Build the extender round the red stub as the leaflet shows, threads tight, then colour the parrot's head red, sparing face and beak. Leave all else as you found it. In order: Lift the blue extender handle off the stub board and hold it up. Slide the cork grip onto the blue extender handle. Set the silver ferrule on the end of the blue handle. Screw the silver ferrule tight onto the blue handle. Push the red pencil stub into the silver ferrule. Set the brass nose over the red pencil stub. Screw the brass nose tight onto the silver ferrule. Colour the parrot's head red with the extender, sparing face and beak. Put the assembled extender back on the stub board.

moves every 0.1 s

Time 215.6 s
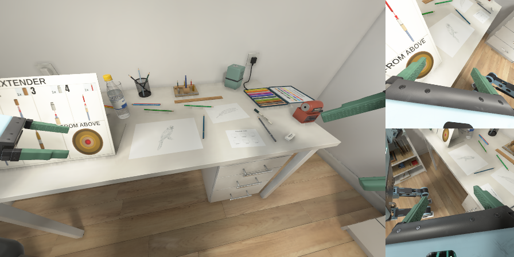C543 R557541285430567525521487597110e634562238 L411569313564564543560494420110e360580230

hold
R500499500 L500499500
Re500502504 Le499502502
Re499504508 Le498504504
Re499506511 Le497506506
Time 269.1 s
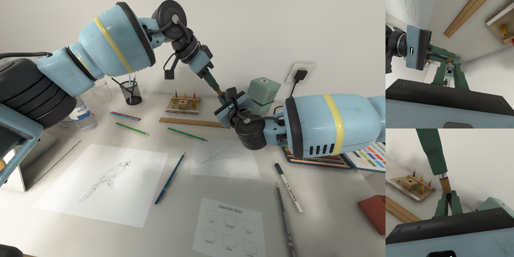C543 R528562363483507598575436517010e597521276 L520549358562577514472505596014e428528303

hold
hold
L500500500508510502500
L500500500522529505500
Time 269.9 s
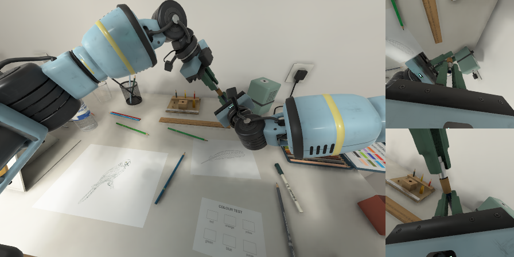C543 R528562363483507598575436517010e597521276 L520549358562577514541453579012e429531303

L500500499536546508500
L500501499536546508500
L500501499535545508500
L500501499535545509500
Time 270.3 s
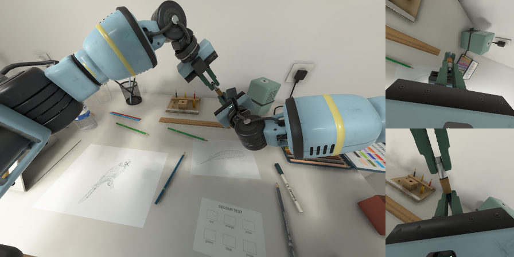C543 R528562363483507598575436517010e597522276 L520549358562577514578437503012e429532303

L500501499535546509500
L500501499535546508500
L500501500535546508500
L500501500536546509500
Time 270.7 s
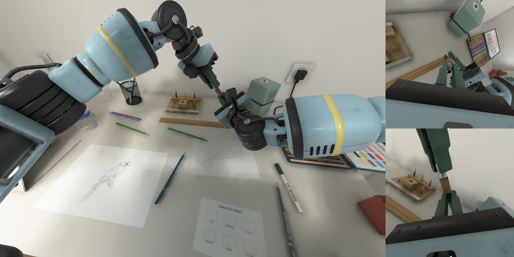C543 R528562363483507598575436517010e597522276 L520549358562577514558467425012e430534304

L499501499536546509500
L499501499536546509500
L499501500535545508500
L499501500535545509500e501500500
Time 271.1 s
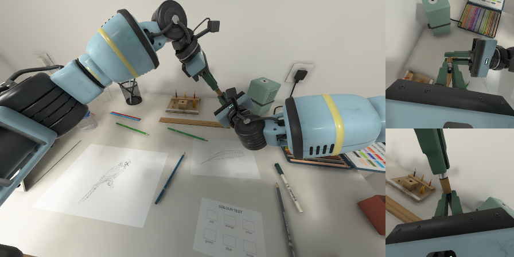C543 R528562363483507598575436517010e597522277 L520549357562577514495521402012e430535304

L499501500536545509500
L500501500535545509500
L499502500535546509500
L499501500536545509500
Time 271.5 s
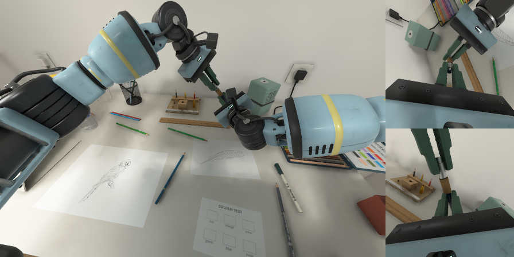C543 R528562364483507598575436517010e597522277 L520550357562577514436560452012e431536304

L499501500536545509500
L500501500536546509500
L500501501536546509500
L500501500536546509500
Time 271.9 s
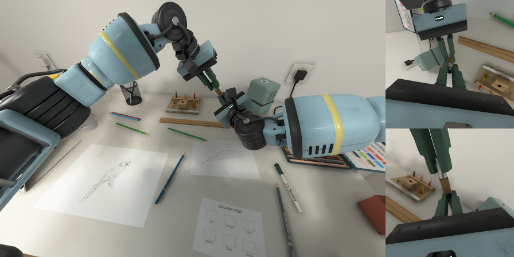C543 R528562364483507598575436517010e597522277 L520550358562577514424554537012e431536304

L500500500527535507500
L500500500514517504500
hold
hold
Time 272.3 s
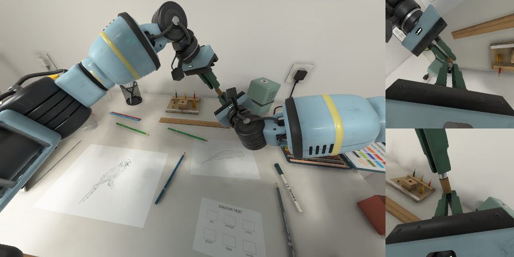C543 R528562364483507598575436517010e597522277 L520550358562577514439536570012e431537304

L500501500499500500510
L500501500500500500509
hold
hold
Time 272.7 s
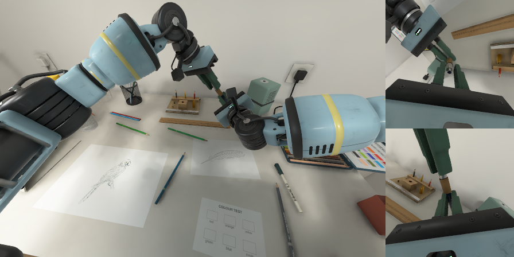C543 R528562364483507598575436517010e597522277 L520550358562577514439536570021e431537304

L500499500497497500500
L500499500485482497500
L500500500473465494500
R500500500 L500500500467458492500
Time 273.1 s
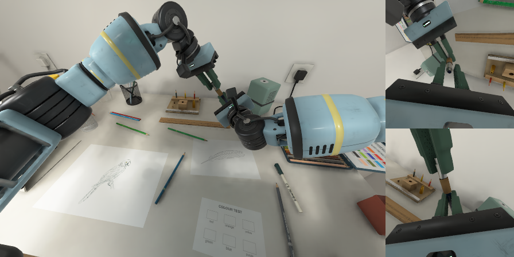C543 R528562364483507598575436517010e597522277 L520550358561578514425552542021e431536304

L500500500466457492500
L500500500466457492500e498496500
L500499500466457492500
L499499500466457492500
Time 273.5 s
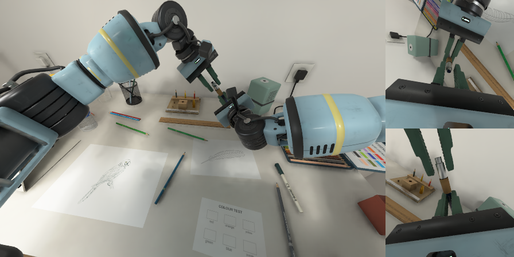C543 R528562363483507598575436517010e597521276 L520549357562578514431561461021e431535304

L500500500466457492500
L500500500466456492500
L500500500466456492500
L500500500465457492500
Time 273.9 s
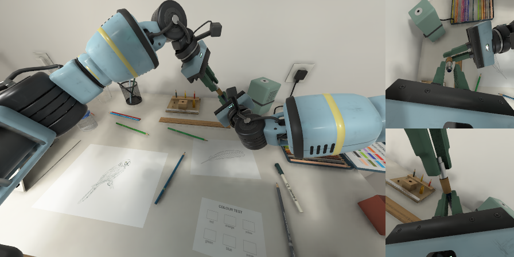C543 R528562363483507598575436517010e597521276 L520549357562577514483530406021e430534304

L500500500468460493500
L500500500480475496500
hold
L500500500499499500500
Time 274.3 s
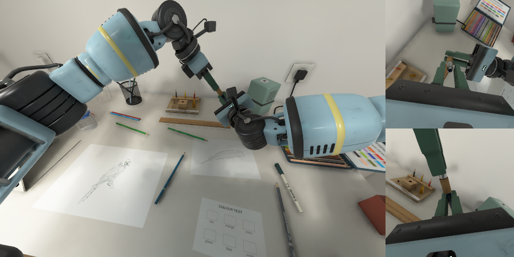C543 R528562363483507598575436517010e597521276 L520549357562578513521500402021e430534304

hold
L500500500500500500479
hold
hold
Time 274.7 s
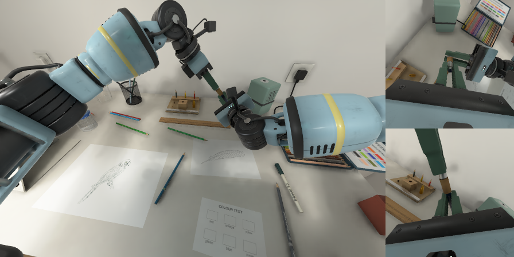C543 R528562363483507598575436517010e597521276 L520549357562578513522499402012e430534304

hold
L500500500503503500500
L500500500514517503500
L501500500525532506500
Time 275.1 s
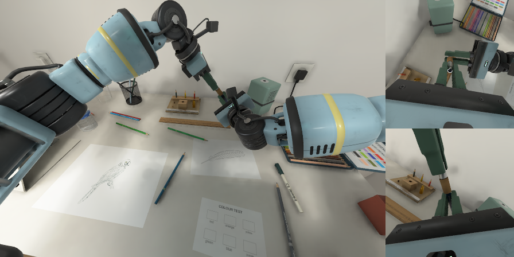C543 R528562363483507598575436517010e597521276 L520549358562578514504514401012e430534304

L501500500530538507500
L501500499531540507500
L500500499531541507500
L500500499531541507500
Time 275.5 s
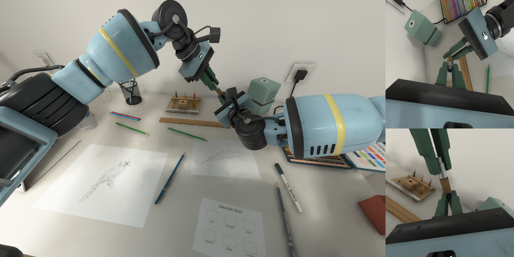C543 R528562363483507598575436517010e597521276 L520549358561578514448553434012e431535304

L500500499532541507500
L500500499531540507500
L500501499531541508500
L500501499532541508500
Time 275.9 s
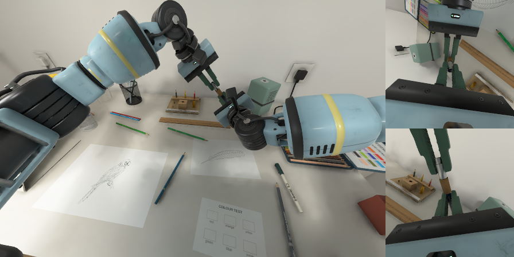C543 R528562363483507598575436517010e597521276 L520549357562577514422562505012e431535304

L500501500532541508500
L499500500529538507500
L499500500518524505500
L499501501507508502500
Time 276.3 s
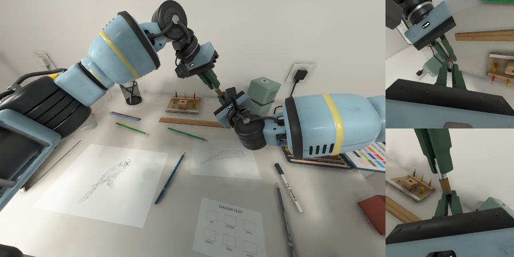C543 R528562363483507598575436517010e597521277 L520549357562577513431545557012e431536304

hold
hold
L499501501500500501520
hold
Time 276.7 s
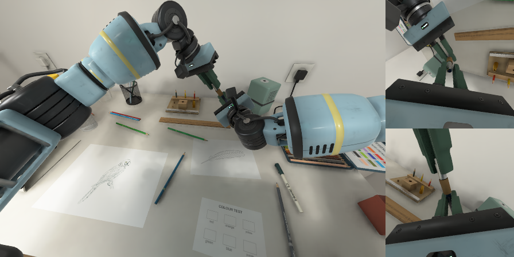C543 R528562363484507598575436517010e597521277 L520549358562577513431545557024e431536304

L499500500
hold
L499498500
L492489498
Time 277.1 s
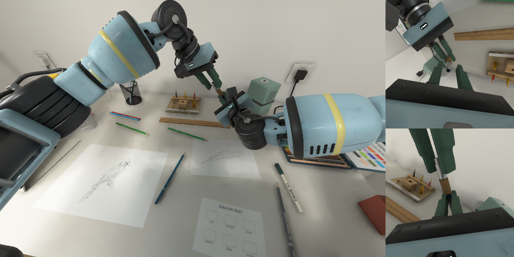C543 R528562363483507598575436517010e597521276 L519549357562578514431545557032e431536304

L484481498499498499500
L482485502495488498500
R500500500500500502500 L485495509489476496500
R500500500498500510500 L489505517484466493500
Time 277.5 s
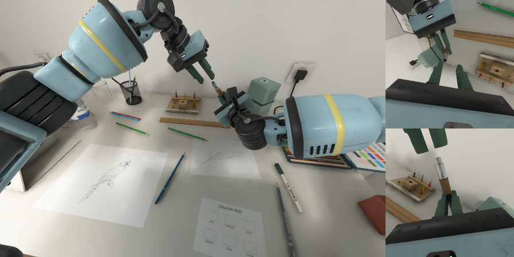C543 R528562363483507598577438517010e597522276 L512544360561577520422553533032e425534303

R500500500496500518500 L492513522481459491500
R500501500495500521500 L493517523480456488500e492504499
R500500500495500522500 L492516523481455485500e491505499
R500500500495500523500 L492515523481455483500
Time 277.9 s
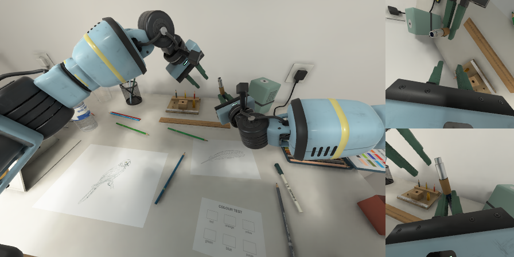C543 R528562363481508598592468521010e601528276 L509551370556574537435567464032e422536303

R500501500495500523500 L493515523482456481500
R501501500495500522500 L492516524483457479500
R500500500496499519500e507511497 L492516523484458477500
R500499500497500512500 L492515523484458475500
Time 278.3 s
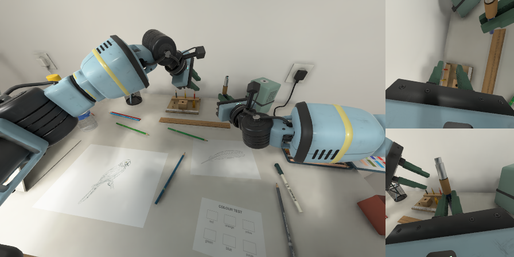C543 R528562363478509597597498522010e605534274 L506558380550568553496563422032e421541303

R500499500499500504500 L493515523485459473500
L493514523487460471500
L492515522487461470500
R500500500500500500500 L492515522488462468500
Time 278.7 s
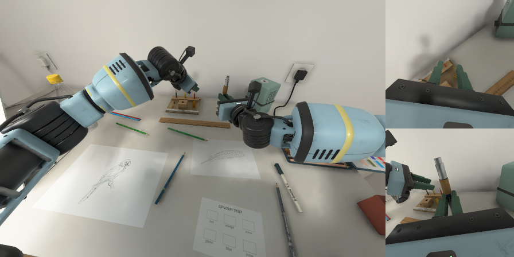C543 R528562363478509597598500522010e605535274 L502564390542561567564532430032e423548303

L493515522490464468500
L496517519493473475500
L499517516496483484500
L500511509498492492500
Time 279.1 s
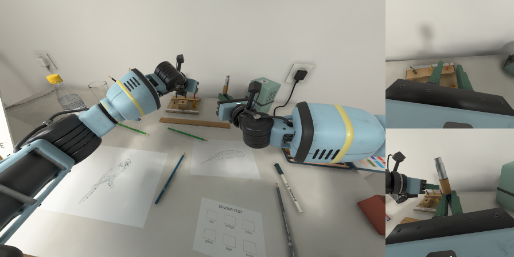C543 R528562363478509597598500522010e605535274 L501572398536555575590500457032e428556302

hold
hold
hold
hold
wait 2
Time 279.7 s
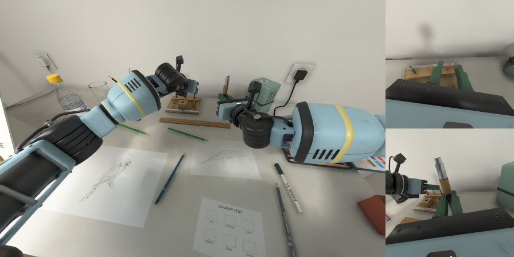C543 R528562363478509597598500522010e605535274 L501572398536555575590500457032e428557302

L502508504500500500486
L505515508
L505518509
L504515509
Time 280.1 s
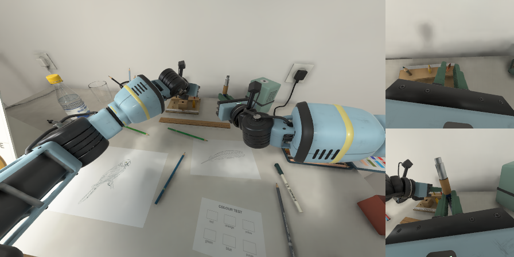C543 R528562363478509597598500522010e605535274 L502578401536555575590500457018e432558302

L503514508
L503513507
L502508504
hold
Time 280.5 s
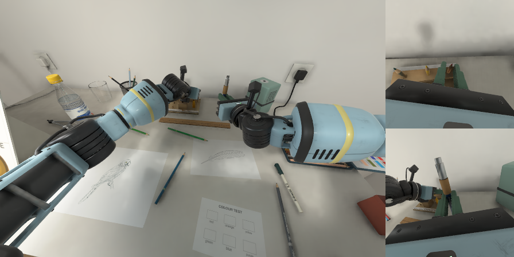C543 R528562363478509597598500522010e605535274 L504582404536555575590500457018e436560302

L500500500
hold
L500500500500500500482
hold
L500500500
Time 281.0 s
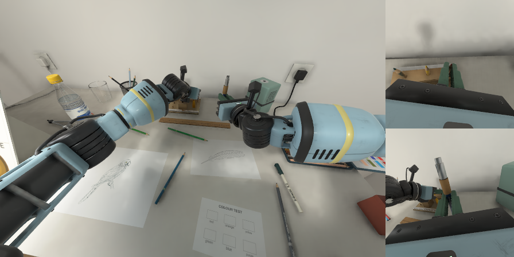C543 R528562363478509597598500522010e605535274 L504582404536555575590500457006e436560302

hold
L500498500
L500489500
L500477499500501500500
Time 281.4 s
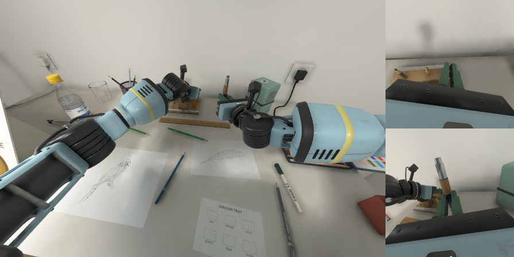C543 R528562363478509597598500522010e605535274 L504580404536555575590500457006e436559302

L502469494500504501500
L505466487499508501500
L509459477498515501500
L512455468497522502500
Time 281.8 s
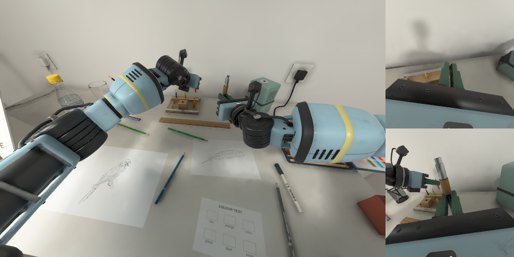C543 R528562363478509597598500522010e605535274 L506565398545556570584500446006e432552303

L513452463497525501500
L514454460497526500500
L514457457499526500500
L515459454500526499500
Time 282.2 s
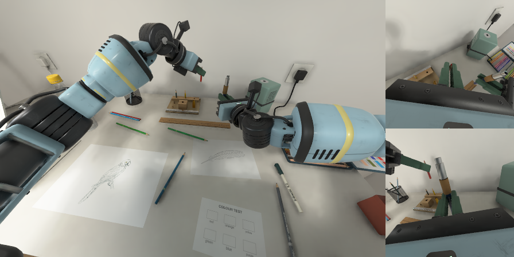C543 R528562363478509597597500522010e605535274 L511545381566559547558500419006e427545304

L516464451500525498500
L516468450500524497500
L512477459500519497500
L508485472500513498500
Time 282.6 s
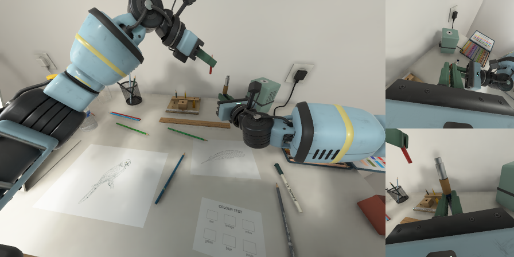C543 R528562363478509597598500522010e605535274 L517531361580556523528499404005e426542304

L504493486500507499500
L502498495
hold
hold
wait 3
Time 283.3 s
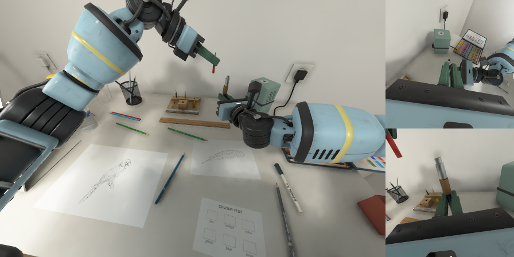C543 R528562363478509597598500522010e605535274 L518529357582555518522499402006e426542304

L511501502
L521501505
L527501506500500499500
R500500500 L525502506
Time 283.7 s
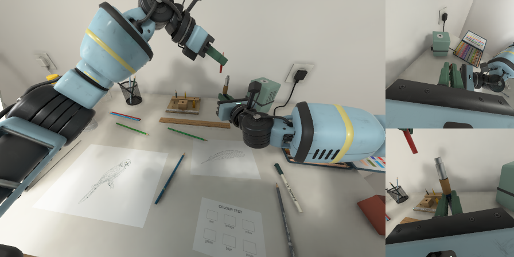C543 R528562363478509597598500522010e605535274 L526530359582554517522498402006e433540304

L517504504
L510505502
L504504501
hold
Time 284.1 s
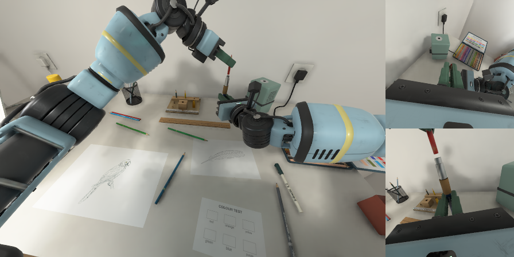C543 R528562363478509597598500522010e605535274 L531532360582554518522498402006e437540304

hold
hold
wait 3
L501501501498500508500
L503502501496500516500
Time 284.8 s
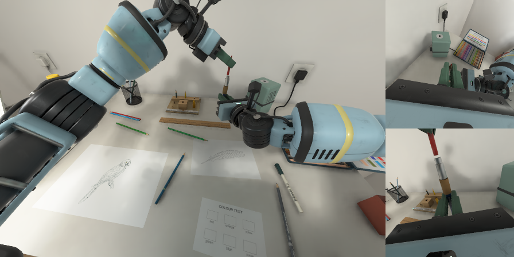C543 R528562363478509597598500522010e605535274 L532532360578561516522498402006e439538304

L504501500496500519500
L502503501497500517500
L501503501498500511500
L500503500
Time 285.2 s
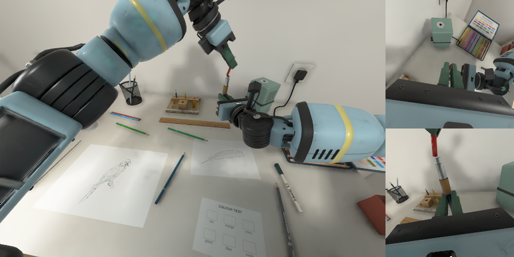C543 R528562363478509597598500522010e605535274 L533533360564576513522498402006e451526301

L501502500
L502501501
L504500501
L503500501500500498500
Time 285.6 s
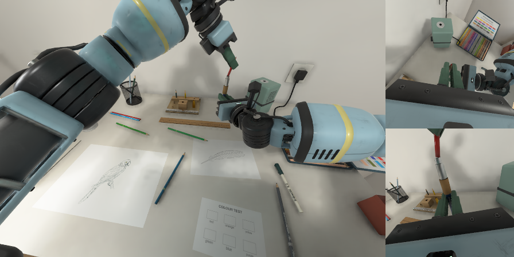C543 R528562363478509597598500522010e605535274 L534534360564576513522498402006e452525300

L500500500502500492500
L496500499504500486500
L494500499504500483500
L494501498503500483500
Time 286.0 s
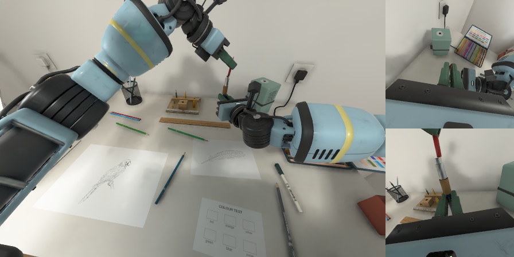C543 R528562363478509597597500522010e605535274 L532533360578560517522499403006e442535304

L496502498502500489500
L498503499
L500506500
L500509500
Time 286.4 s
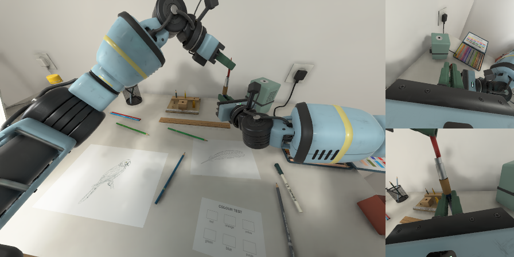C543 R528563363478509597597500522010e605535274 L532534360583553518522499403006e436542304

L499511500
L499512500
L500512500
hold
hold
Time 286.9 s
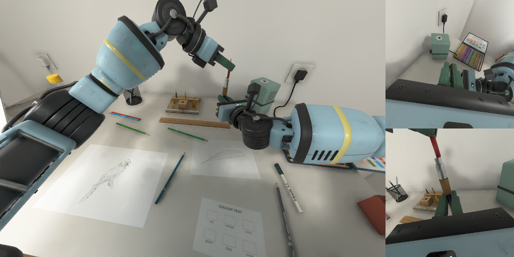C543 R528563363478510597597500522010e605535274 L532534360583552519522499403006e436543304

hold
hold
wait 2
L499507500
L499502500
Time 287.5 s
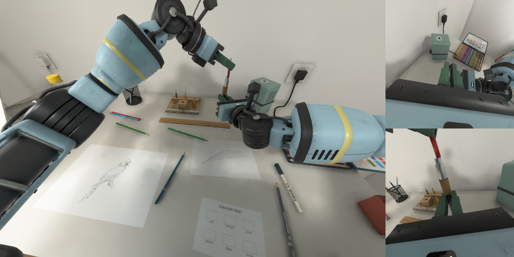C543 R528562363478509597597500522010e605535274 L531533360583552519522499402006e436543304

L500498500
L500496501
L500497501
hold
